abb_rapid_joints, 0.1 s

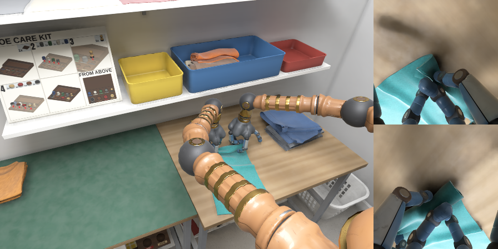R joints 14 77 -98 54 87 -73 -138, 843 -56 23, -1 6 -100, -100 2 1, 28, tips 0 -22 179, 139 0 161, 0 25 179, 22 0 138. L joints 16 77 -97 53 84 -74 -143, 860 88 26, 2 -5 -100, 100 -3 2, 4, tips 0 8 177, 140 0 161, 1 -16 178, 23 0 138. Torso joints 347. Base. Camera 85 512 920, 72 -27 -64, -35 -94 1
T_ROB_R: MoveAbsJ [13.9,77.0,-98.5,53.8,86.7,-73.4,-137.8], vmax, fine, tool0;
T_ROB_R: g_MoveTo 28.1;
T_ROB_R: Set_thumb [0.0,-22.3,178.7];
T_ROB_R: Set_index [138.6,-0.2,161.3];
T_ROB_R: Set_middle [-0.4,25.4,179.1];
T_ROB_R: Set_ring [21.9,-0.2,137.9];
T_ROB_L: MoveAbsJ [15.7,76.5,-96.8,52.6,84.4,-73.7,-143.4], vmax, fine, tool0;
T_ROB_L: g_MoveTo 3.8;
T_ROB_L: Set_thumb [0.0,7.8,177.1];
T_ROB_L: Set_index [139.6,0.0,161.0];
T_ROB_L: Set_middle [0.6,-15.7,178.0];
T_ROB_L: Set_ring [22.5,0.1,137.8];
Set_torso [346.8];
Set_base [0.0,0.0,0.0];

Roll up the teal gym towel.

T_ROB_R: g_MoveTo 27.9;
T_ROB_R: Set_thumb [0.0,-22.2,178.7];
T_ROB_R: Set_index [139.7,-0.2,160.3];
T_ROB_R: Set_middle [-0.4,25.1,179.0];
T_ROB_R: Set_ring [22.1,-0.2,137.5];
T_ROB_L: MoveAbsJ [19.8,77.2,-98.1,61.6,80.4,-70.3,-137.6], vmax, fine, tool0;
T_ROB_L: g_MoveTo 0.0;
T_ROB_L: Set_thumb [0.0,-5.1,168.6];
T_ROB_L: Set_index [139.8,0.0,161.2];
T_ROB_L: Set_middle [0.4,-2.3,170.9];
T_ROB_L: Set_ring [22.6,0.1,137.8];
Set_base [0.0,0.1,0.0];
